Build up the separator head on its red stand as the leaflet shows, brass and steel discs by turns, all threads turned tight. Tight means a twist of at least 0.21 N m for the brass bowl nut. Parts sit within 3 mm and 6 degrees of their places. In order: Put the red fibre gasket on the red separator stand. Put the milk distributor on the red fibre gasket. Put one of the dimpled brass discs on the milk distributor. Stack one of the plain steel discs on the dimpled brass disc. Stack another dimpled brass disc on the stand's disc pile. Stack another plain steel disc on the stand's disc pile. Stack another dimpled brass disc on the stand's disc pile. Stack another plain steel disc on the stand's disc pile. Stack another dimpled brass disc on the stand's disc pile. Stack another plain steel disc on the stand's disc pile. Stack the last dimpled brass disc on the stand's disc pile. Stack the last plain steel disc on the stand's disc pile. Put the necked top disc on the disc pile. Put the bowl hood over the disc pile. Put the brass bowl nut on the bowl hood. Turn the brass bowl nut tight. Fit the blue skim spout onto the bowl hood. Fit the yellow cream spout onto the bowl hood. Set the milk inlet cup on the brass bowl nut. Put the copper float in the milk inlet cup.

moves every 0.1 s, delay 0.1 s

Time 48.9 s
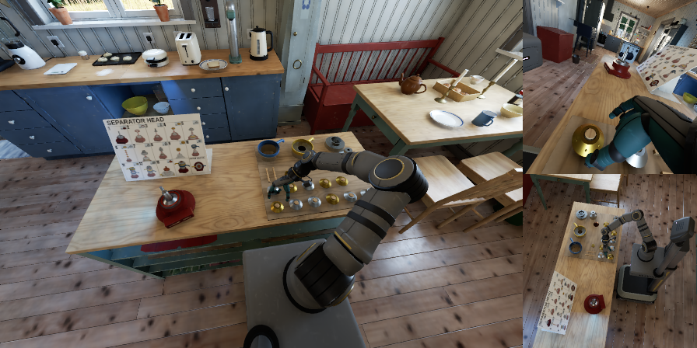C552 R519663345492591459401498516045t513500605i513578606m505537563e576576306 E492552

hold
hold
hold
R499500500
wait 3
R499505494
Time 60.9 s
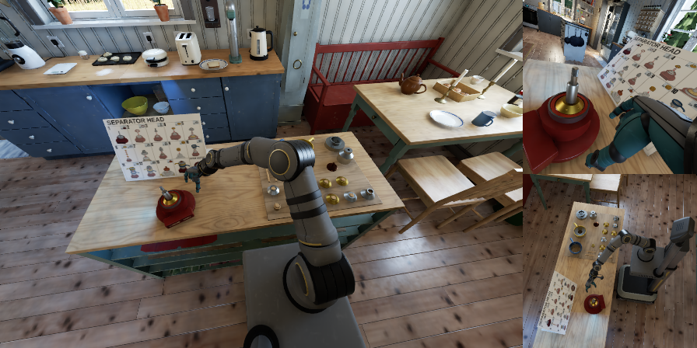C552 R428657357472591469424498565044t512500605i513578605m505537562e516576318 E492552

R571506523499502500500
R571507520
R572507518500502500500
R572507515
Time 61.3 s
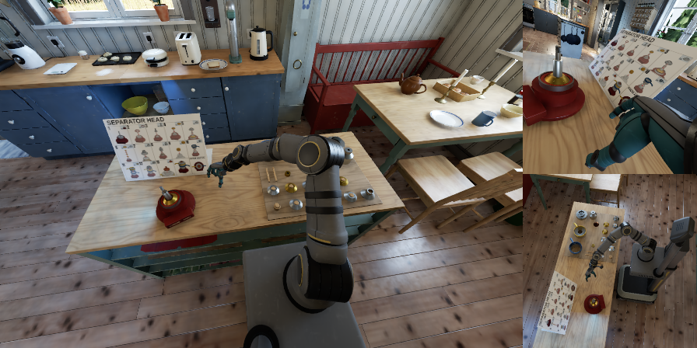C552 R450659364471591469426499567044t512500605i513578605m505537562e533575321 E492552

R573508513500502500500
R573508510
R573509507500502500500
R573509504
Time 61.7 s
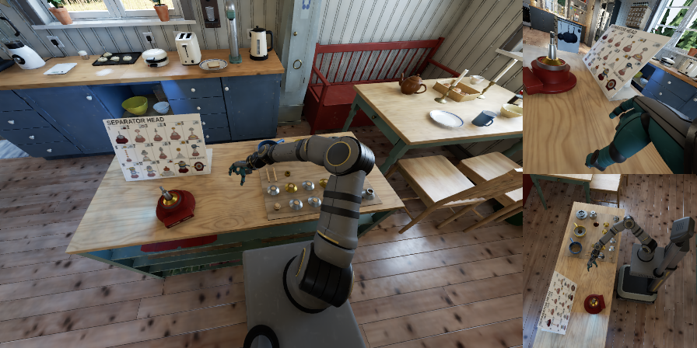C552 R475657367470591470427498568044t512500605i513578605m505537562e551572318 E492552

R573509501499502500500
R573509498
R573509496499502499500
R569509494
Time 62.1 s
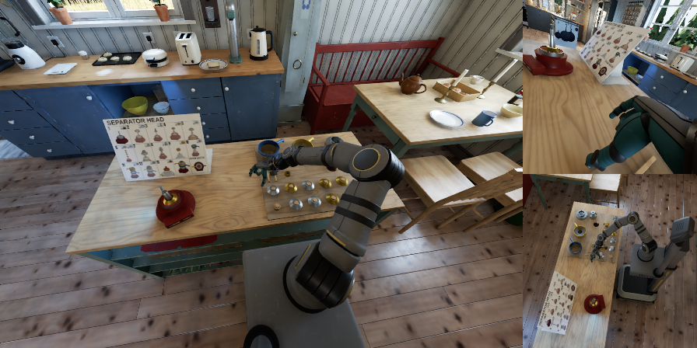C552 R498660368469590470428498569044t512500605i513578605m505537562e565573313 E492552

R562508493
R546506494500501500500
R527503496
hold
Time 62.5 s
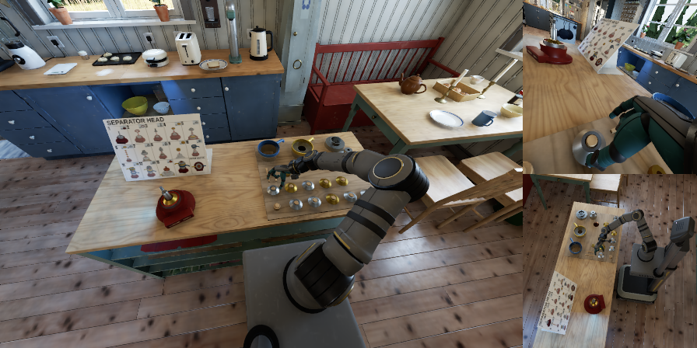C552 R517663366469591471429499571044t512500605i513578605m505537562e575574306 E492552

hold
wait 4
R500501500
hold
hold
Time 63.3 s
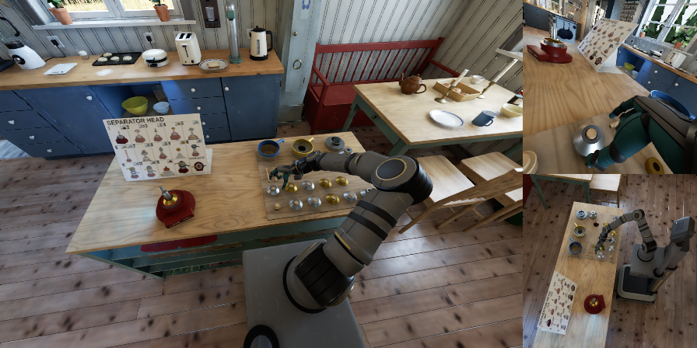C552 R518663366469591471429499571044t512500605i513578605m505537562e576574305 E492552

hold
hold
R495504497
R491509493
R489514491
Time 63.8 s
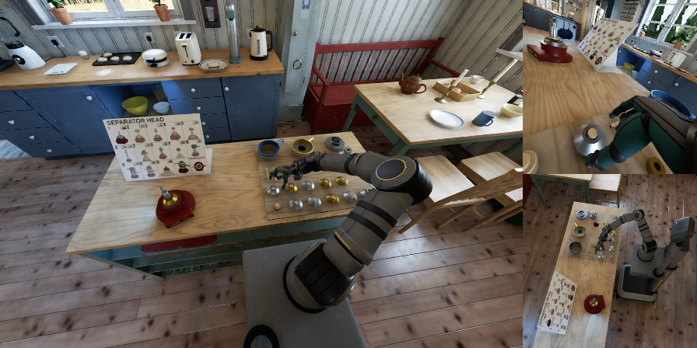C552 R518664365469591471429499571044t512500605i513578605m505537562e576575305 E492552

R491517492
R495519495
R498519498
R499514499
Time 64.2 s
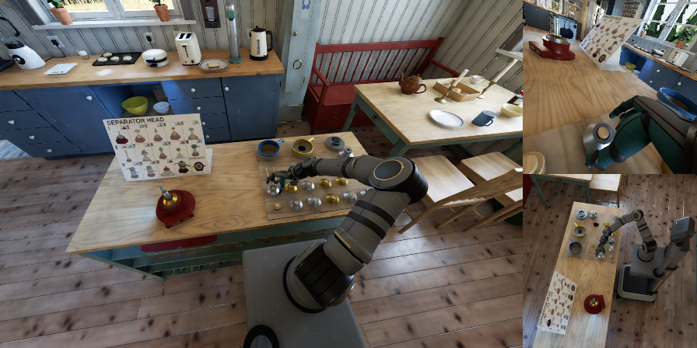C552 R515669363469591471429499571044t512500605i513578605m505537562e577577307 E492552

hold
hold
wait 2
Rt500504500i500493501
hold
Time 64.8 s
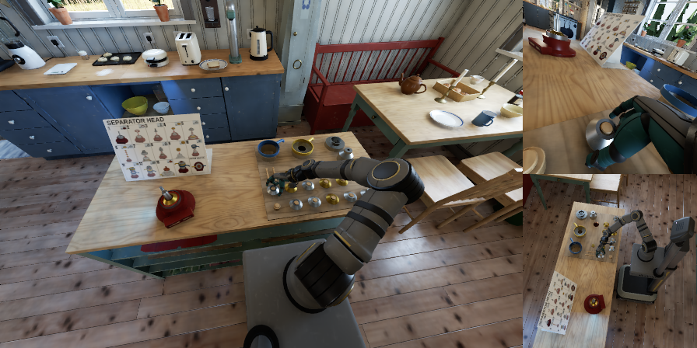C552 R515672362469591471429499571044t512500605i513578605m505537562e578580308 E492552

Ri500495500
Rt500503500i500497500
Rt500503500i500497500
Ri500496500
Rt501500500i500499500
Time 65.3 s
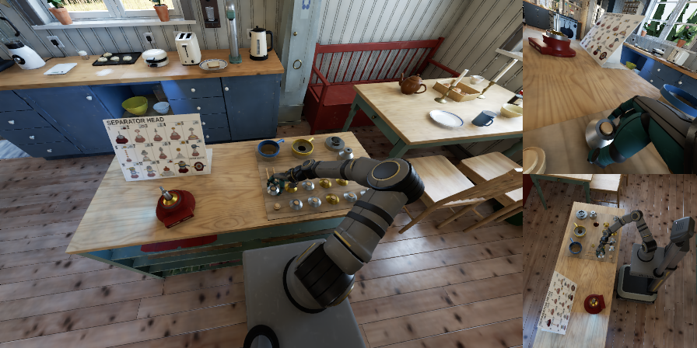C552 R515672362469591471429499571036t512505605i513571606m505537562e578579308 E492552

Rt500501500i500499500m500500499
Rt500502500i500498500m500500498
hold
Rm500500498
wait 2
R500491500
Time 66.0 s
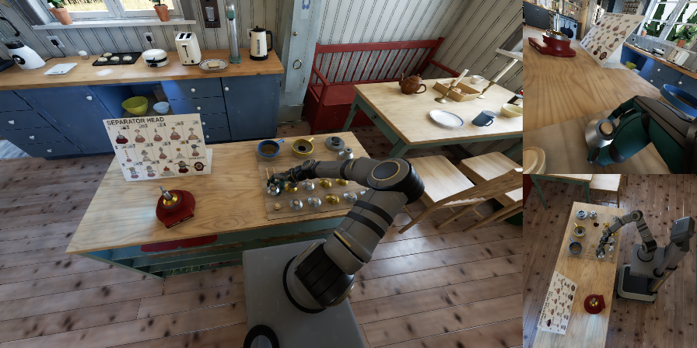C552 R515672362469591471429499571036t513505605i513571606m505537559e578579308 E492552

R500483500
R496478500
R489478498
R475477496500499501500
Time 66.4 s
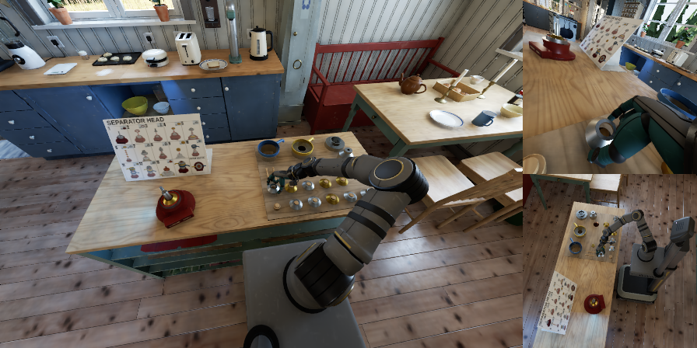C552 R514667362469591471429499571036t513505605i513571606m505537559e577577306 E492552

R461475493501498501500
R449473491501498502500
R441472489501498502500
R437473489501498502500
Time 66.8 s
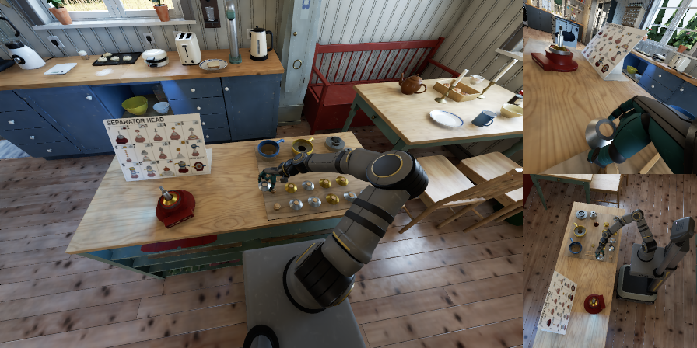C552 R502659360469591471428497570036t513505605i513571606m505537559e572571306 E492552

R435474489502498502500
R434475488502498502500
R434476488502498502500
R434477488502498502500
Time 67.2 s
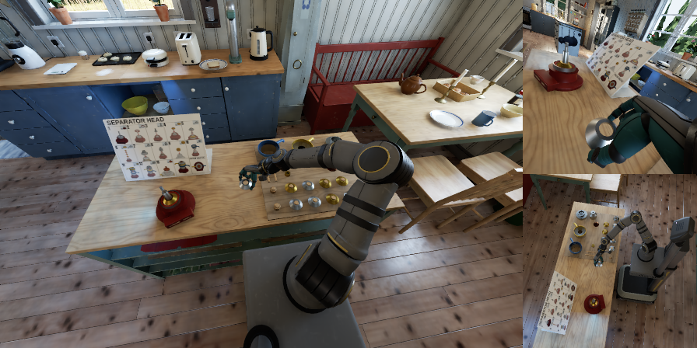C552 R481651357468591472427495568036t513505605i513571606m505537559e563566308 E492552

R434477488
R434478488502499503500
R434479488502499503500
R434480488502498503500
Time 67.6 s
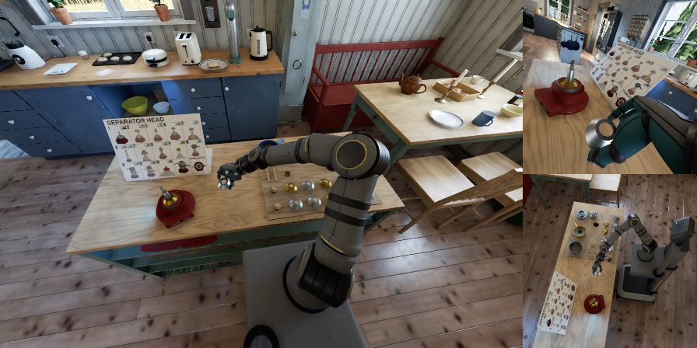C552 R460644352467590473426492566036t513505605i513571606m505537559e551562310 E492552

R433480488
R432481488501498502500
R432482488502498502500
R433484488
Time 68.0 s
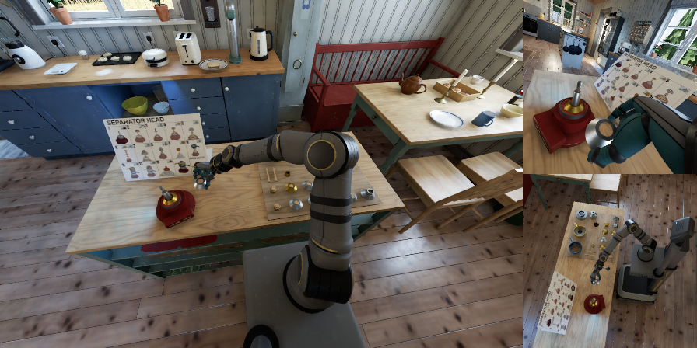C552 R438638349465590473424490565036t513505605i513571606m505537559e536560311 E492552

R433485488502499502500
R435488488502499502500
R439493489502499503500
R451500491502499502500
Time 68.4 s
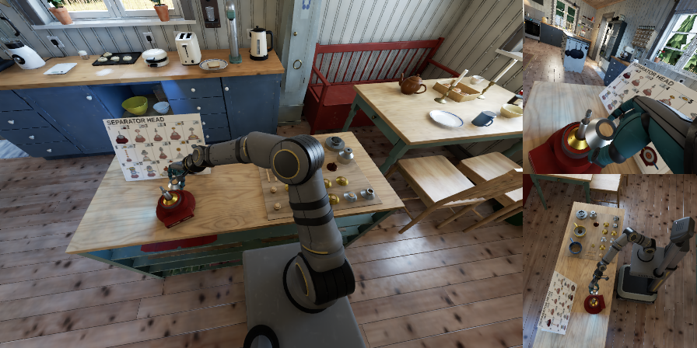C552 R416633345464590474423488563036t513505605i513571606m505537559e519561309 E492552

R464506494
R480515497
R491523499501500501500t499502500
R498530500
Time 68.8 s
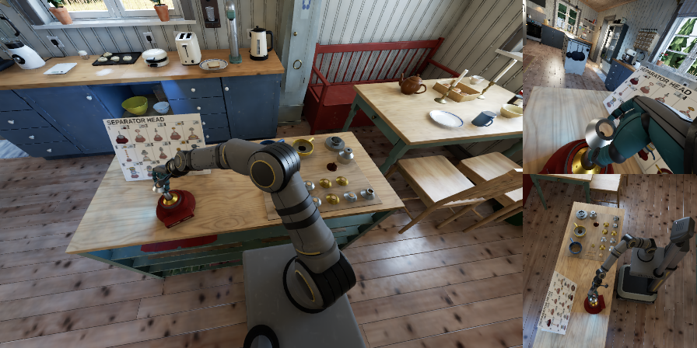C552 R404636342463590475423486562036t513505605i513571606m505537559e508566308 E492552

R501532500
R502525500
hold
hold
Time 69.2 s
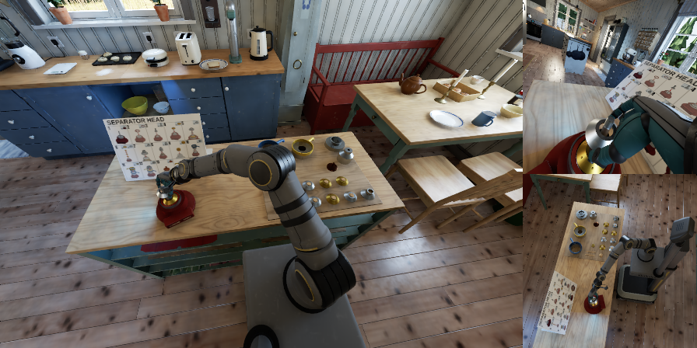C552 R403649344463590476423485562036t512505605i513571606m505537559e505575312 E492552

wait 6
R502499501
hold
hold
hold
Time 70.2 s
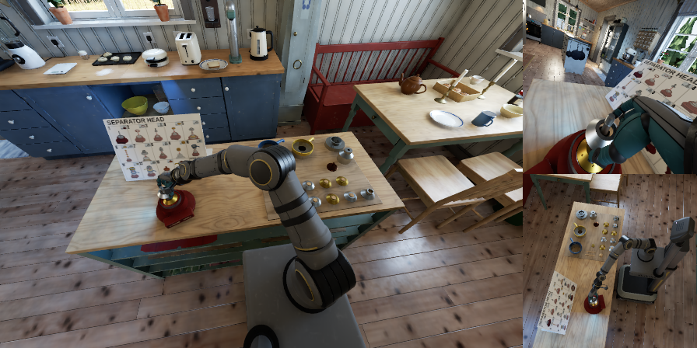C552 R404646342463590476423485562036t512505605i513571606m505537559e507572312 E492552

hold
R500500500
R499501499
R499502499
R500502500
R501502500
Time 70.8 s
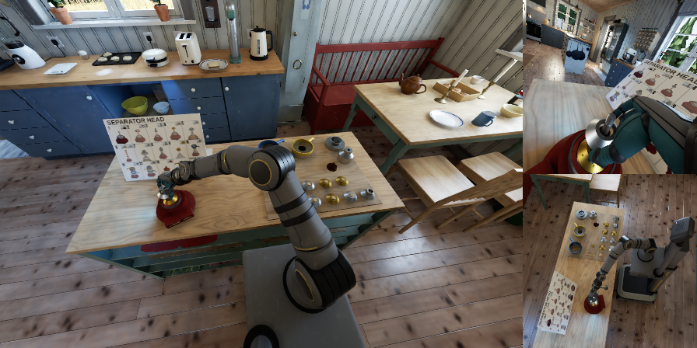C552 R404646342463590476423485562036t512505605i513571606m505537559e507572312 E492552

R501502500
R501502501
R500502501
R500502501
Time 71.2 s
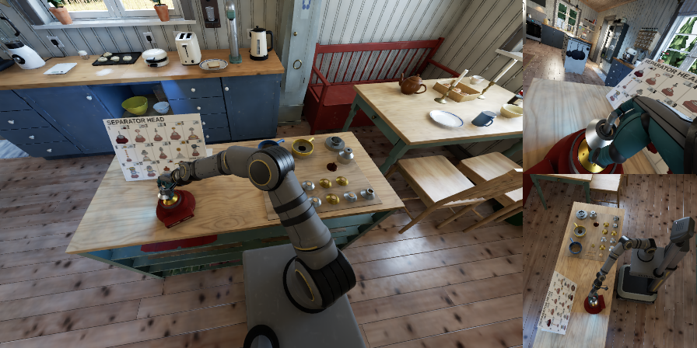C552 R404647342463590476423485562036t512505605i513571606m505537559e506573312 E492552

R500504501
R501507501497500497500
R501511501495500494500t501502500
R501515500493500491500
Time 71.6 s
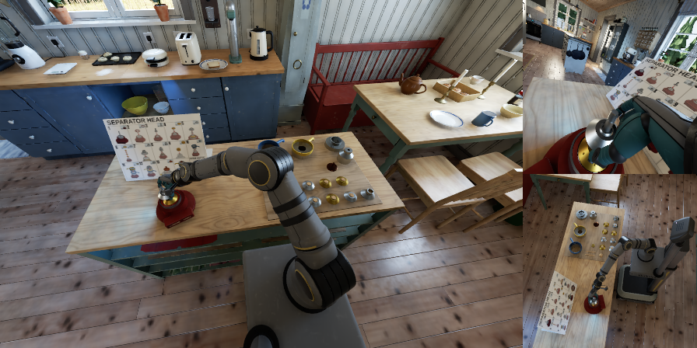C552 R404649342463590475423486562036t512505605i513571606m505537559e506574313 E492552

R500518500493500491500
R501517500495500493500
R501515500
hold
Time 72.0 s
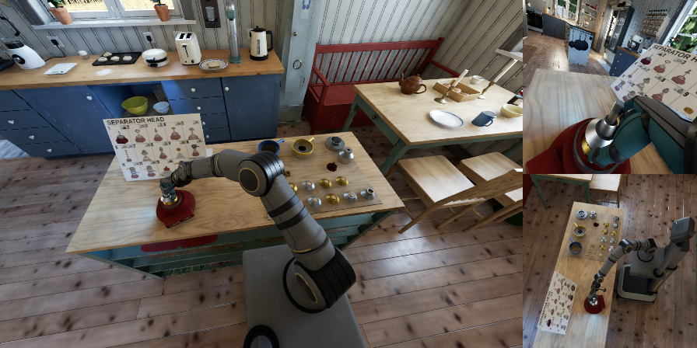C552 R404654342472591468422498563036t512505605i513571606m505537559e501576311 E492552

R501504500
hold
hold
hold
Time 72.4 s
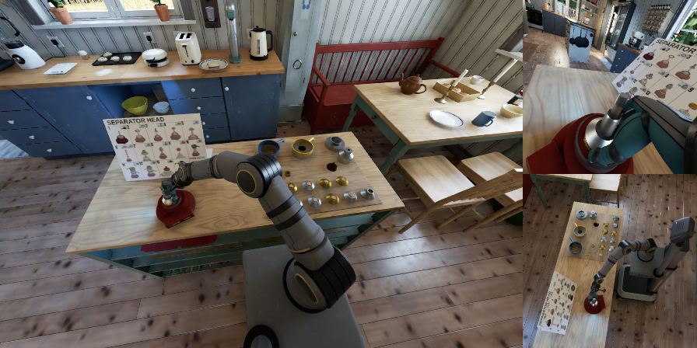C552 R404657342473591468422499563036t512505605i513571606m505537559e500577311 E492552

Rt500501500i500499500
Rt499500500i500499500
Rt500499500i500501500
Rt500498500i500502500
Rt500497500i500503500
Rt500496500i500505500
Ri500505500m500500501
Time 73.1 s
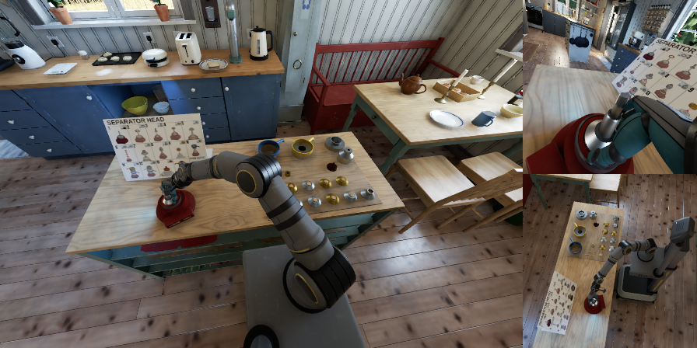C552 R404657342473591468422499563038t512504605i513572606m505537559e500577311 E492552

Ri500503500
Rt501496500i500503500
Ri500503500
R501496500t501495499i500504499
R502490501i500505499
R507486503t501494499i500503499
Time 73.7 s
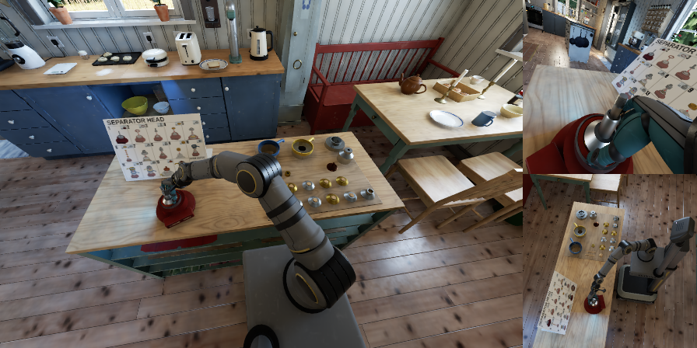C552 R404656342473591468422499563042t513502605i513577606m505537560e500577311 E492552

R515486508t500499500m500500501
R528489515500501501500t500502500i500499500
R543494522m500500502
R555496527500501500500
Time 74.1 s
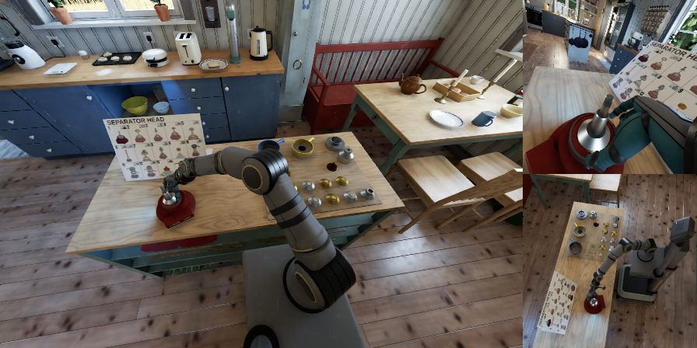C552 R409652345473591468422499563045t513500604i513578605m505537561e503574311 E492552

R563499529500501500500e544489514
R566501529
R568503527499502500500
R569504526
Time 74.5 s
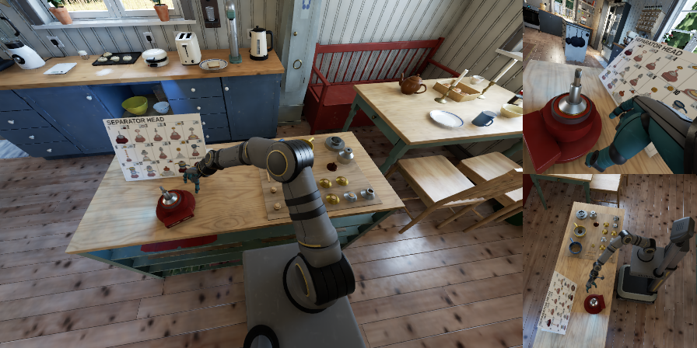C552 R428652354472591469423498564044t513501604i513578605m505537562e517570316 E492552

R569504524
R570505522500501500500
R570506520500501500500
R571506518500502500500
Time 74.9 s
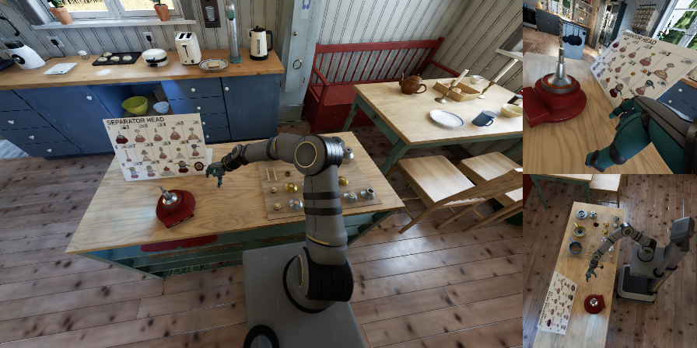C552 R449658363471591469425498566044t513501604i513578605m505537562e531573319 E492552

R571506516
R571506515
R572507513499501499500
R572507511
